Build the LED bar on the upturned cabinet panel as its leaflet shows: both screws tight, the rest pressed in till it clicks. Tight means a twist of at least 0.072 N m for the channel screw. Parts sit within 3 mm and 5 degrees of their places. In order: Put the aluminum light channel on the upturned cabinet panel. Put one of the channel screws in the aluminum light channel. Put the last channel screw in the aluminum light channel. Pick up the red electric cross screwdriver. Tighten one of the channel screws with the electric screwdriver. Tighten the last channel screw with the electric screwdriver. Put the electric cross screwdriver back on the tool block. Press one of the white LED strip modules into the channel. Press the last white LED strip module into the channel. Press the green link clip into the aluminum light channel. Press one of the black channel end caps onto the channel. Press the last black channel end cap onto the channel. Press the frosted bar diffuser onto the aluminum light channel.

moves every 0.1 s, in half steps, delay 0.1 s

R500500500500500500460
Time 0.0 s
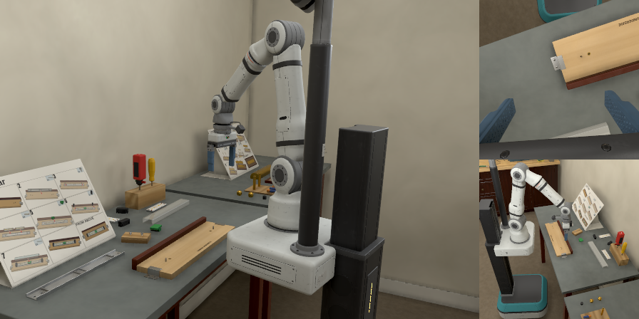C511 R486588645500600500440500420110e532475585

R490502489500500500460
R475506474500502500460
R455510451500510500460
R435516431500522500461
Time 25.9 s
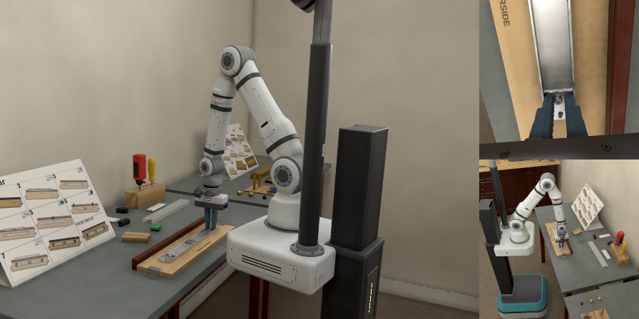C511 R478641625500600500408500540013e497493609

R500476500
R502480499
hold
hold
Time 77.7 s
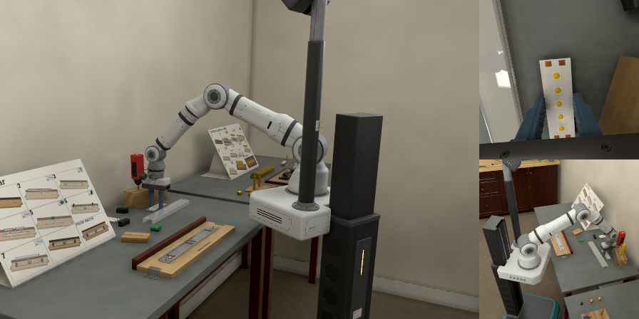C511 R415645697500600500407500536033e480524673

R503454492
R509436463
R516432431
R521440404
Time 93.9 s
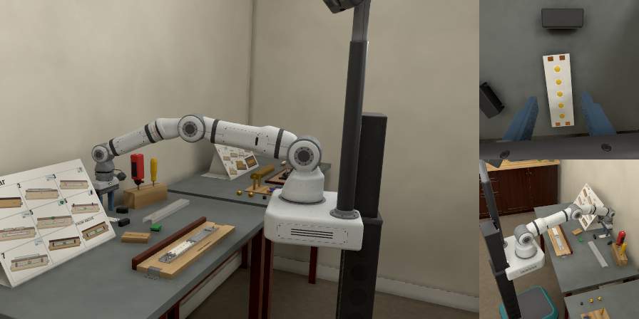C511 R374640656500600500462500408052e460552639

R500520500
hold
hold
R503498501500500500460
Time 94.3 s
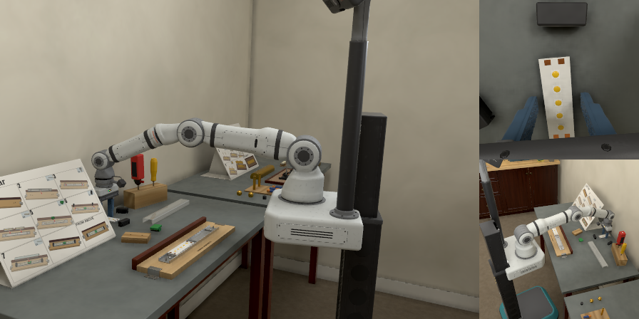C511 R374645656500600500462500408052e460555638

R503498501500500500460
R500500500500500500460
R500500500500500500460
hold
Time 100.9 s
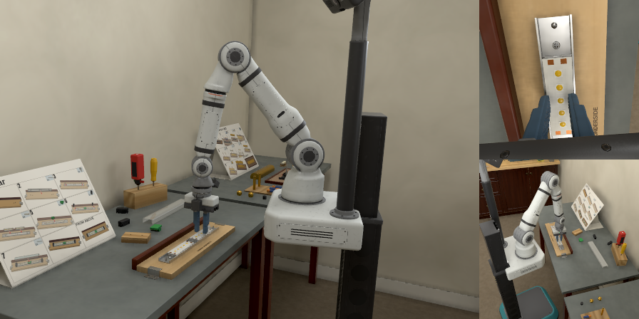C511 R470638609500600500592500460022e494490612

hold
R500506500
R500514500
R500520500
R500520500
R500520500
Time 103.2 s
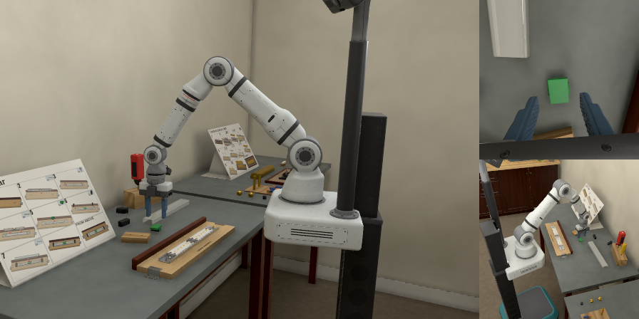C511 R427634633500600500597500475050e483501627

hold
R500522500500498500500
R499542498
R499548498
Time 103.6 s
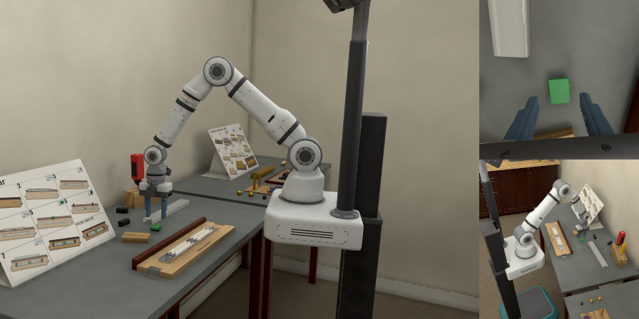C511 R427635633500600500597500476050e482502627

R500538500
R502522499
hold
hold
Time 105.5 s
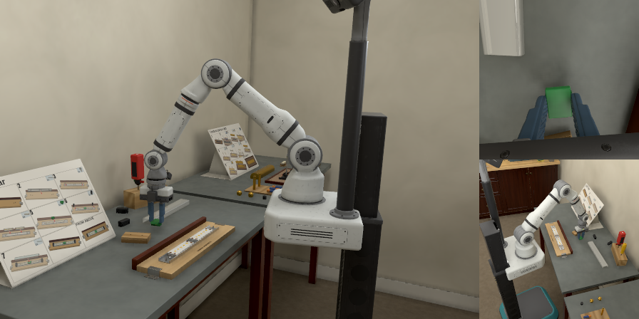C511 R428636631500600500597500475029e482502626

R565466412502510499500
R569482408500510500500
R571490407499510498500
R570498405499510498500
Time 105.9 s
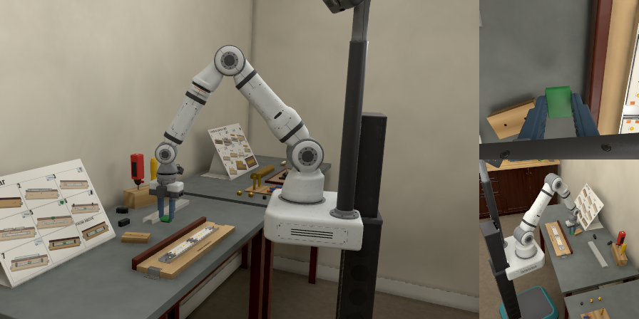C511 R441628613500600501595501468029e492492615

R569504406500508500500
R562512416500508500500
R553518429497506499500
R535520453497504499500
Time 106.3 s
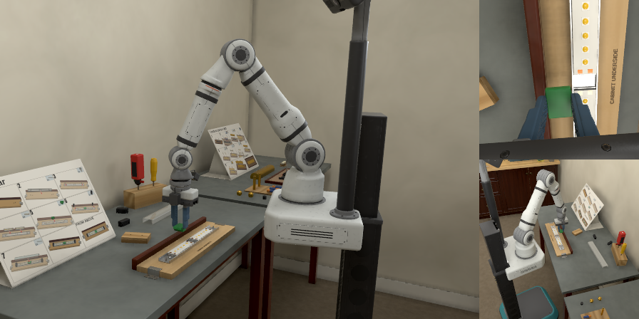C511 R455629593500600501592501462029e498488603

R520520473
R508512489
hold
R500500500
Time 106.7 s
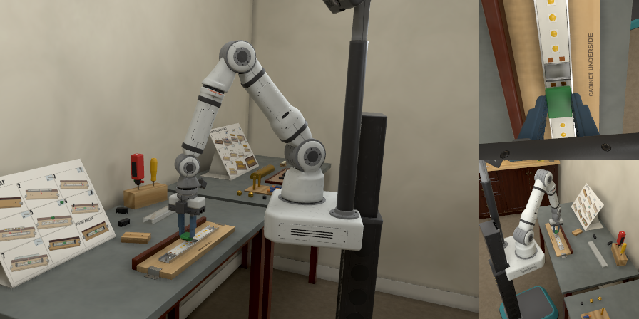C511 R461633586500600500592500460029e497490598

hold
R501500502
R509506520
R515512537
R515516537
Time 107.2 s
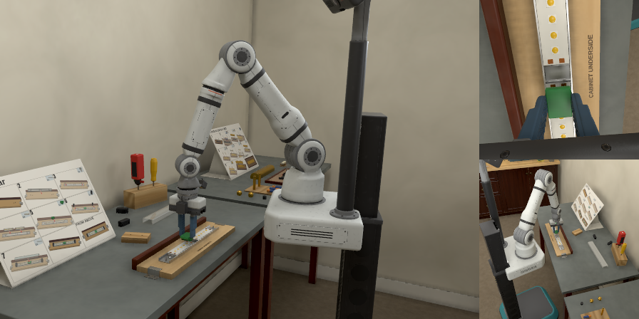C511 R461633588500600500592500460029e497490599

R509518524
R505520511
R502518504
hold
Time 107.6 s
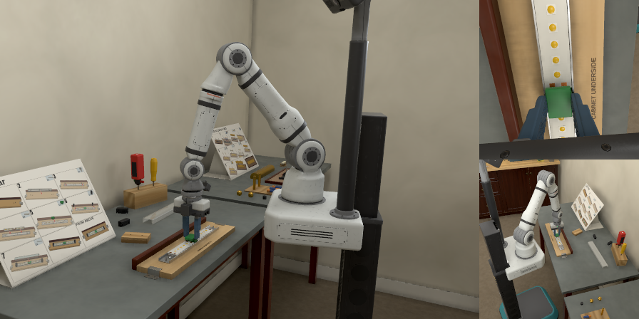C511 R464637593500600500592500460029e494491602

hold
hold
hold
R500508500
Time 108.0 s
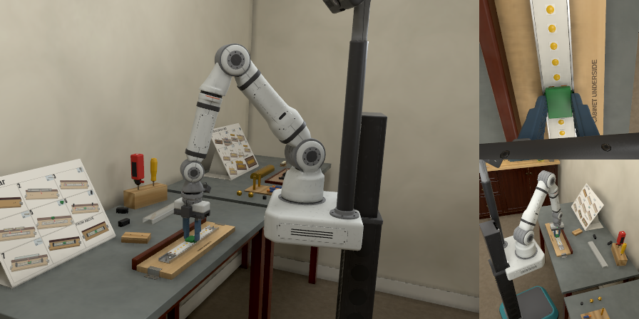C511 R464638593500600500592500460029e493492601

R500514500
R500520500
R500524500
R500526500
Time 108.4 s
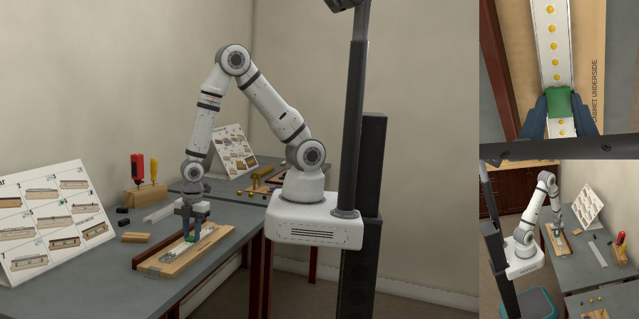C511 R464639593500600500592500460029e493492601

hold
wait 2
R500510500
R500498500
R500496500
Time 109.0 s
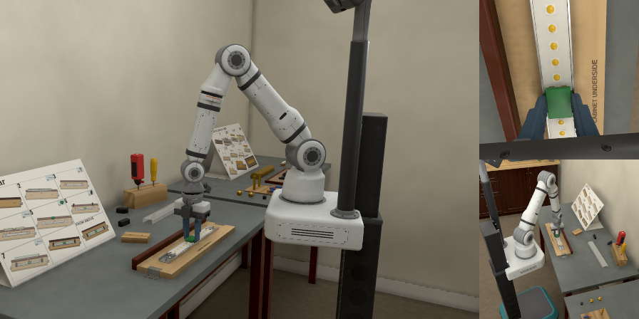C511 R464639593500600500592500460029e493492601

R500494500
hold
hold
R500494500500500500512
hold
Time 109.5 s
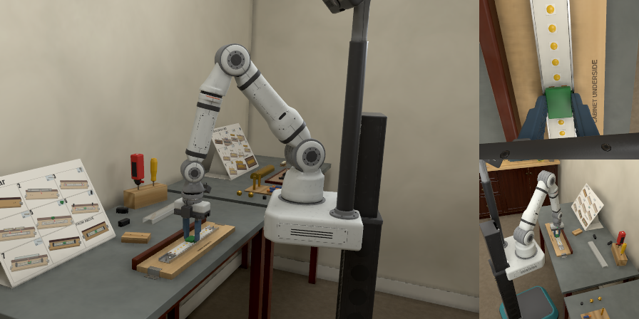C511 R464639593500600500592500460029e494492601

hold
hold
R499490503
R497466504
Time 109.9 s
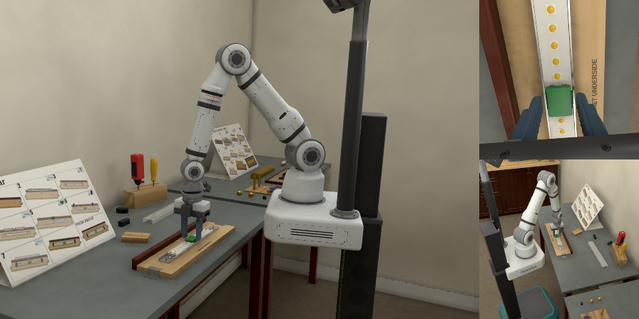C511 R464638593500600500592500460041e494491601

R484448518500514500523
R460444543500540500500
R437454567500564500500
R422466583500582500500
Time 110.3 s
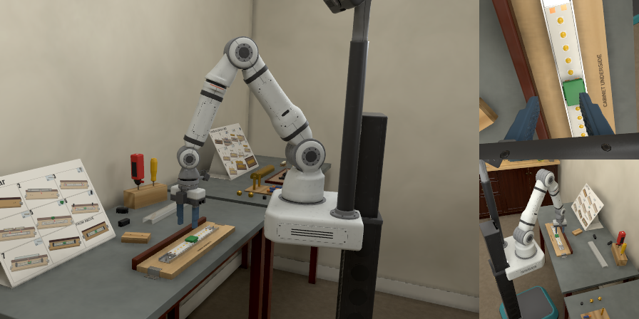C511 R458627600500600500582500443053e500486606

R415476588500592500500
R415484591502594499500
R415490593502594499500
R414496594500594500500
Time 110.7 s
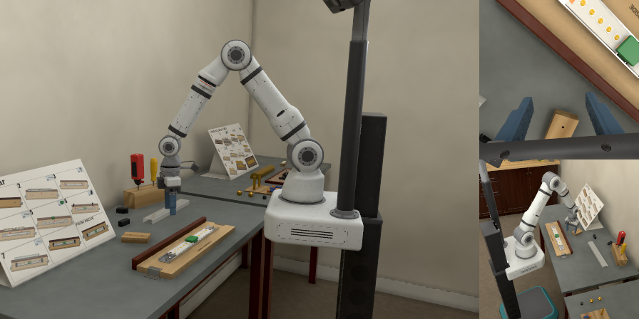C511 R440622619500600500529500404064e496488618

R413498592501594502500
R413500592503594501500
R413502592503594501500
R413506592500594500500
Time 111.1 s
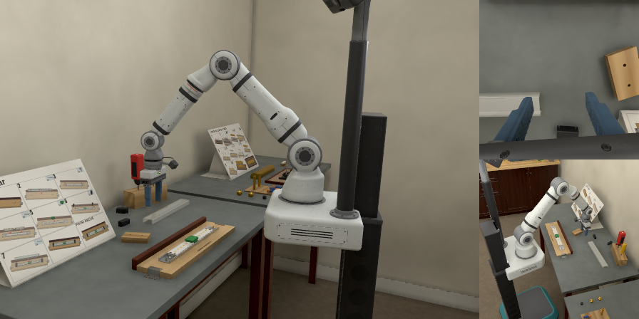C511 R422622639500600500461500408064e488496628

R414508594501594502500
R413512592501594502500
R415514591501592502500
R414518589501592502500
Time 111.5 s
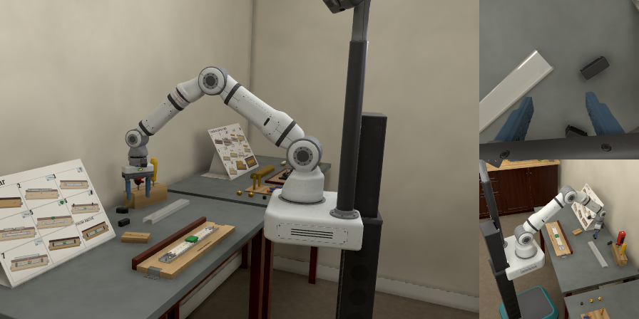C511 R403624659500600500411500454064e478509639

R420524584503576501500
R429530575500548500500
R445532557501524502500
R467530533501508502500
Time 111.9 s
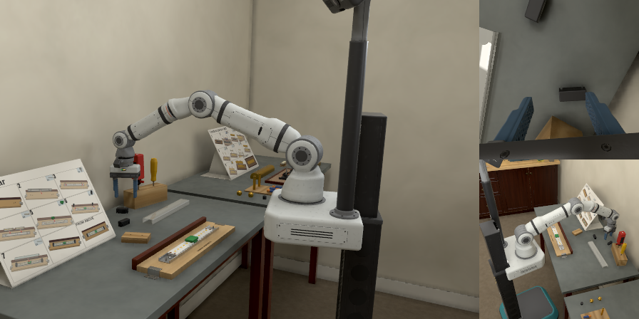C511 R388629677501600499400501500064e469531648

R484520514
hold
hold
hold
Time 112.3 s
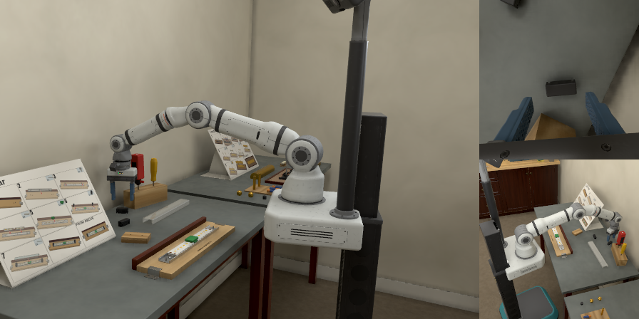C511 R385633680500600500400500502064e466540651

hold
hold
R496524497
R495548498500498500500
R495556498
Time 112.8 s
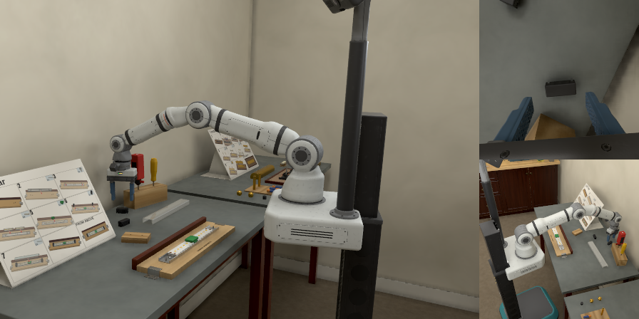C511 R384634680500600500400500502064e466541651

R497544499
R500524500
hold
R500498500
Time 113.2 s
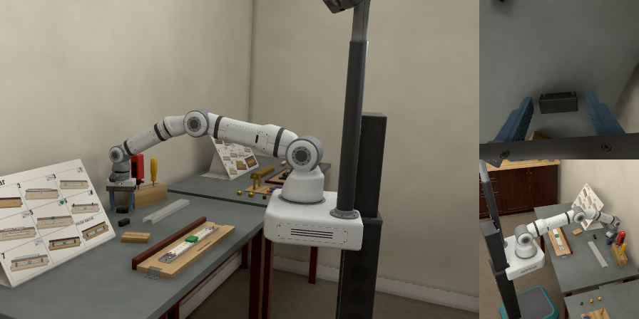C511 R384644679500600500400500501064e464549651

R502498499500500500460
R502498499500498500460
R500500500500500500460
R500498500500500500460
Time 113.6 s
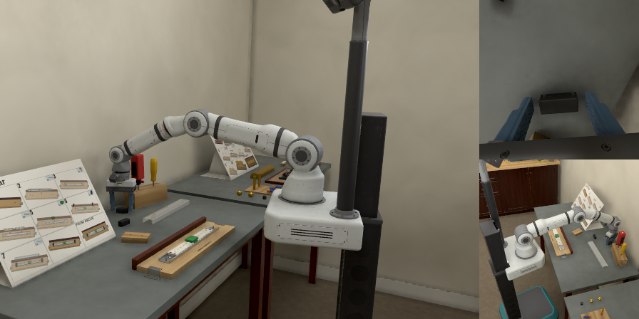C511 R384644679500600500400500500059e464548651

R500500500500500500460
R500498500500500500490
R500500500500500500490
R500500500500500500490
R502500499
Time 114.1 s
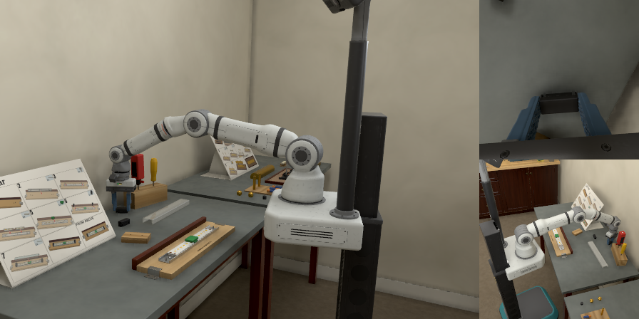C511 R383644679500600500400500500045e464548651

hold
hold
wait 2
R502474499
R509450496
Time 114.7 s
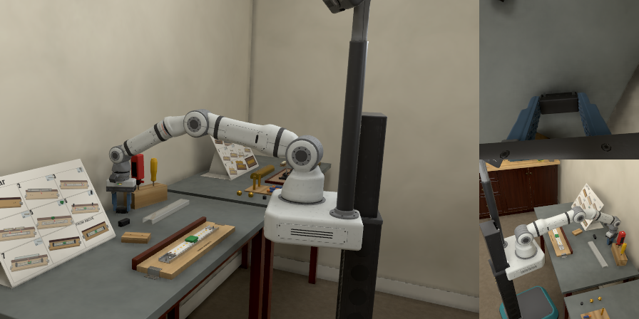C511 R384644679500600500400500500045e464548651

R541434483500504500500
R575436467500510500500
R600444455500514500500
R613462449499514498500
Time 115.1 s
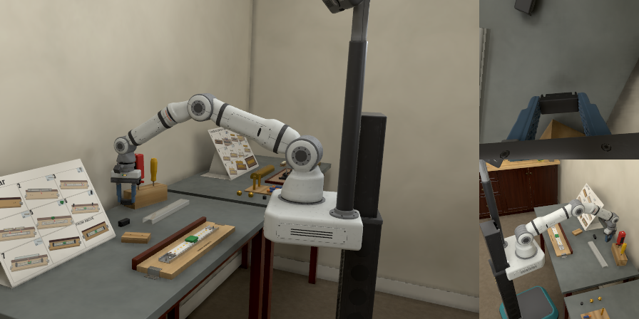C511 R391632676499600500400499504045e470529649

R619476447499516498500
R620484446499516498500
R620488446499516498500
R620494446499516498500
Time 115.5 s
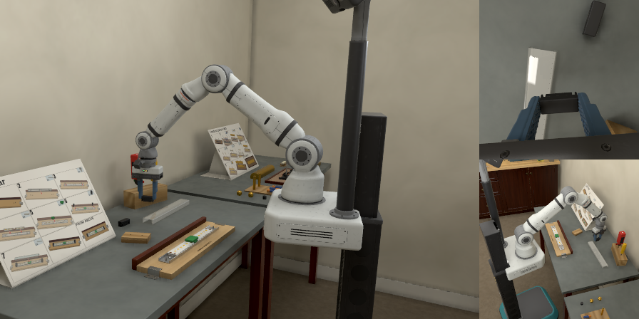C511 R416626664499600500401499515045e482505643

R620498446501516497500
R620500446502514499500
R621502448500514500500
R621506448499516498500
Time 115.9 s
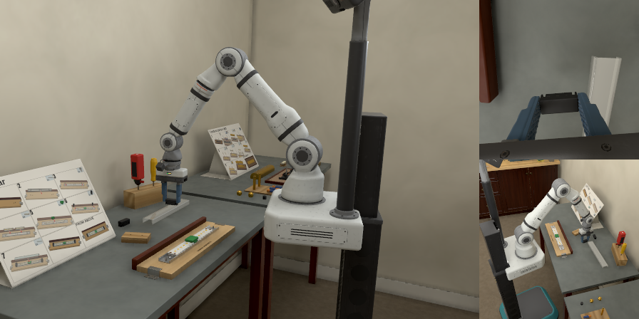C511 R441625653499600501403499526045e494491637

R619510447499516498500
R617514447499514498500
R608520452499510498500
R593524458499506498500
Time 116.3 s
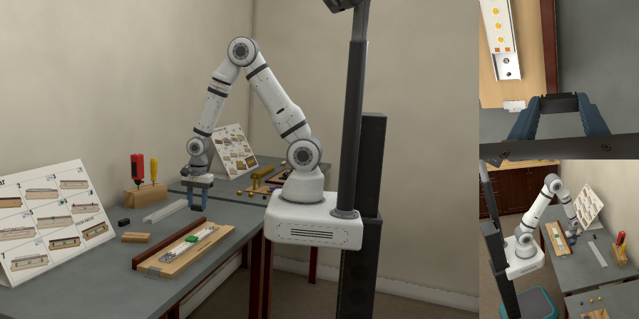C511 R467627641500600501407499537045e504484632

R564526472500504500500
R534524484500502500500
R514516493
hold
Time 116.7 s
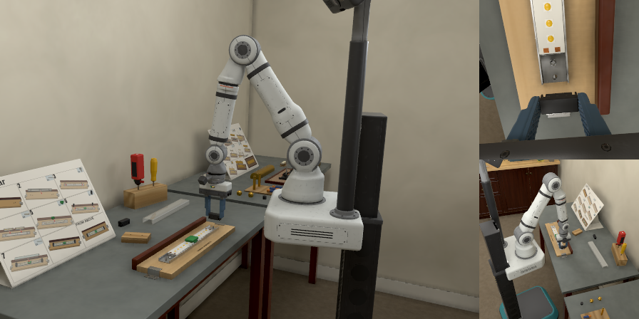C511 R481633634500600501408499540045e503484630

hold
hold
R493506486
R487512473
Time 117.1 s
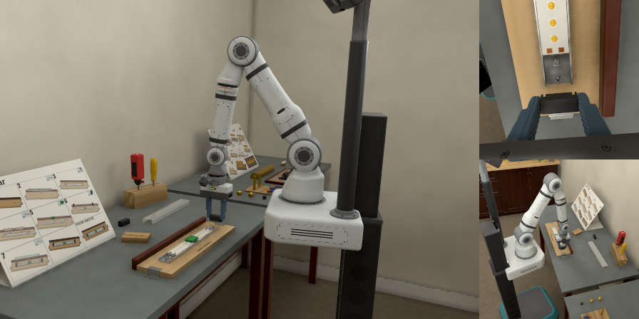C511 R481633634500600500408500540045e502484630

R488516475
R493516486
R496512495
R497506499
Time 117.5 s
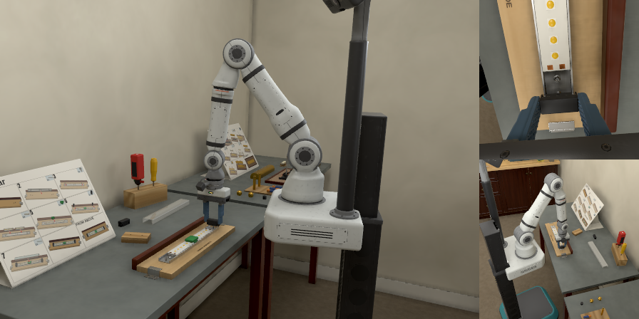C511 R479636630500600501408500540045e498487627

hold
R500502500
R502502499
hold
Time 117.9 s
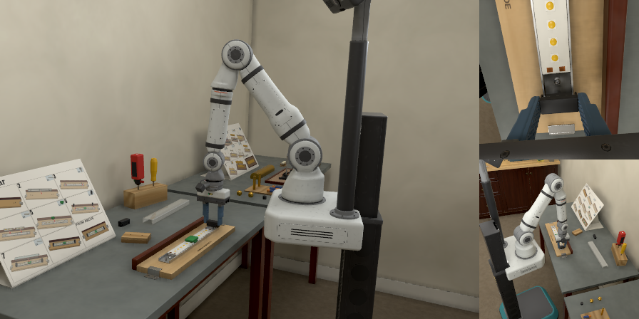C511 R479637629500600500408500540045e497487627

R502506499
R500508500
hold
hold
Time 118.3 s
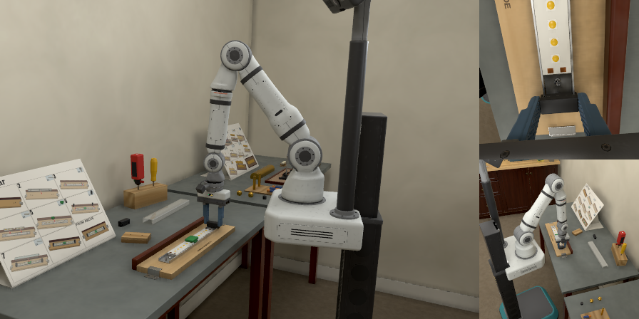C511 R479638629500600500408500540045e496488627

hold
R500508500
R500516500
R498518501
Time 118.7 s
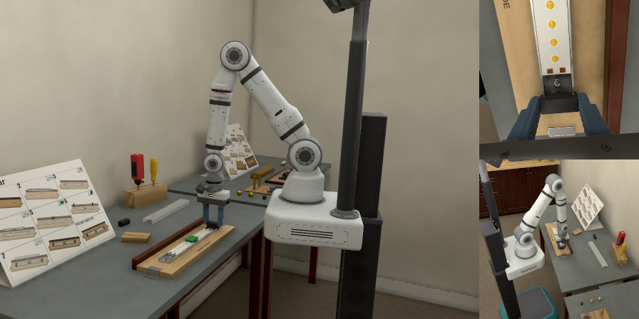C511 R479639629500600500408500540045e496489627

R499522503
hold
hold
hold
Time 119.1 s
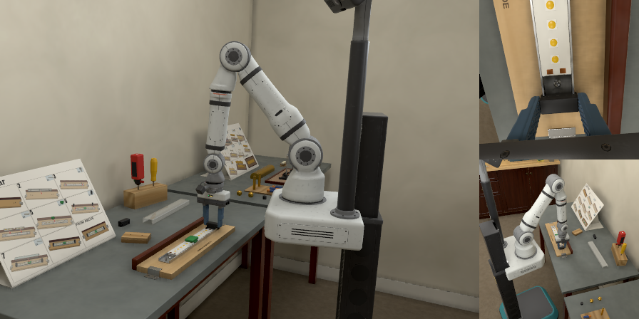C511 R479639629500600500408500540045e495489627

R501508502
R501496502
R501494502
hold
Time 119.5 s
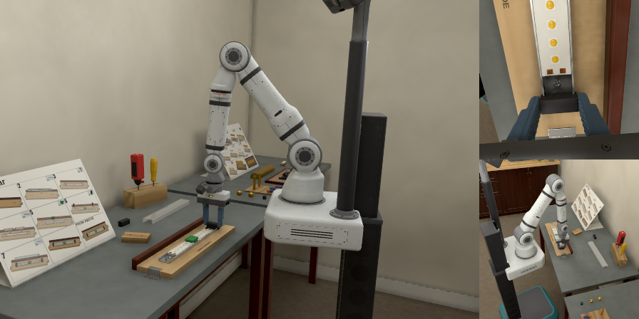C511 R479639629500600500408500540045e496489627

hold
R501494502500500500512
hold
hold
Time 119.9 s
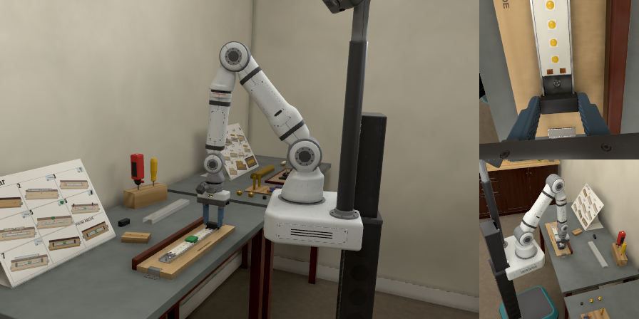C511 R479639629500600500408500540045e496489627

hold
R500498500
hold
R500488500
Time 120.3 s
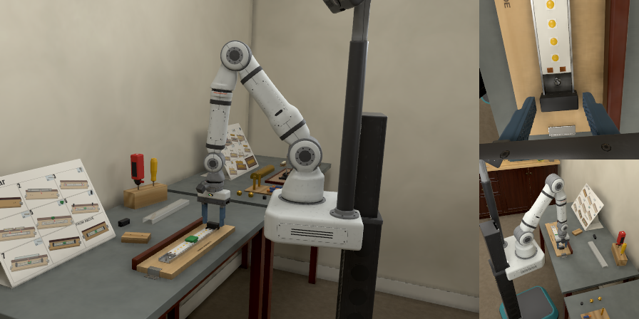C511 R479638629500600500408500540057e496488627

R500468500
R481450502500490500507
R449446509500472500500
R416454515500456500500
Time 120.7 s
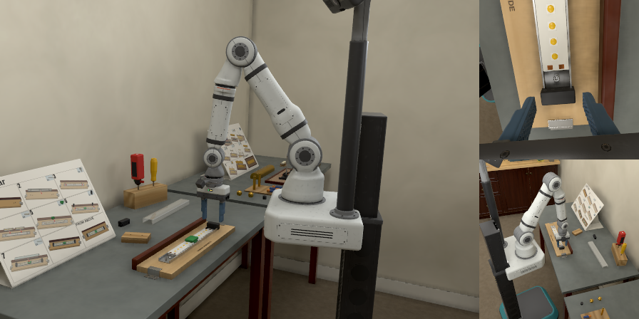C511 R478632630500600500407500537058e502484626

R394466519500442500500
R381480520500434500500
R377488520500432500500
R377496520500432500500
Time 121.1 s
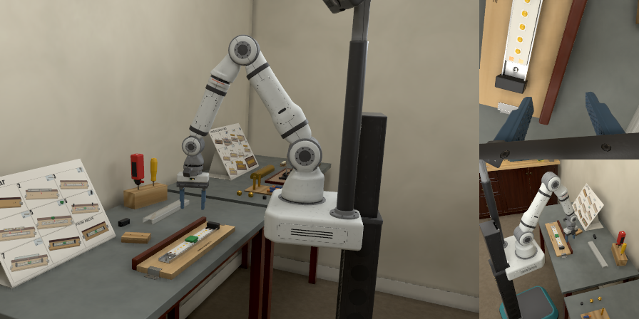C511 R457624633500600500400500498064e502484627

R378500522500432500500
R378504522500432500500
R377508520498434501500
R379512519498434501500
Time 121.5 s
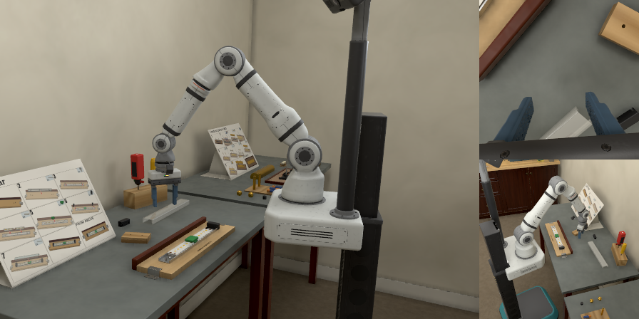C511 R431624638500600500413501450064e490494629

R381516520501432502500
R389520519501442502500
R404526516501460502500
R429528513499476503500
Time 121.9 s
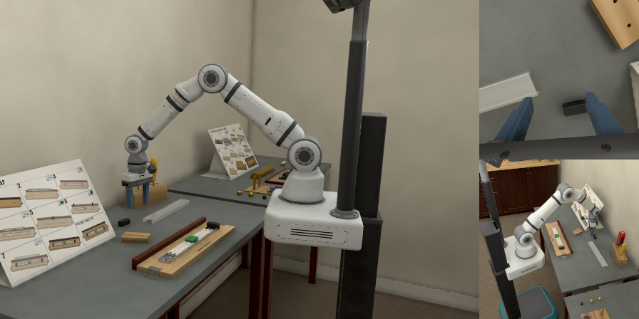C511 R406627643501600500446500416064e476509631

R458526509
R479518503
R494508501
hold
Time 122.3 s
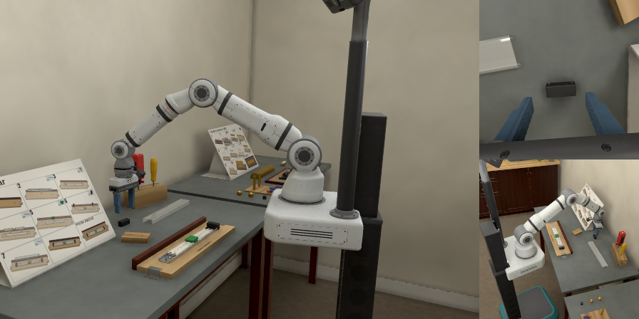C511 R395632645500600500455500411064e470520633

hold
R499524498
R499550498502502499500
R499556498
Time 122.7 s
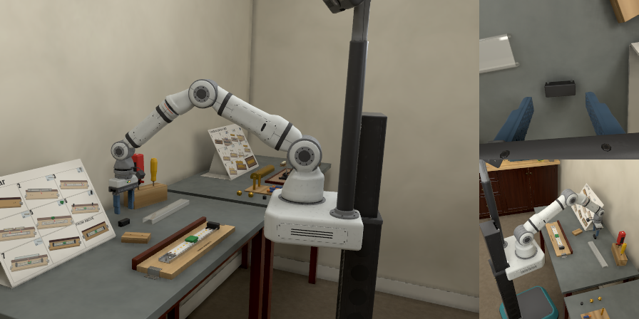C511 R395634645499600500455500411064e469521633

R499544498
R502524499
hold
hold
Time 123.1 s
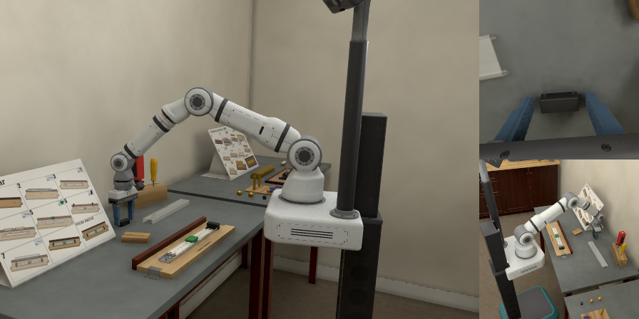C511 R395644644500600500454501411064e467527633

R500498500500500500460
R500498500500500500460
R500498500500500500460
R500498500500500500460
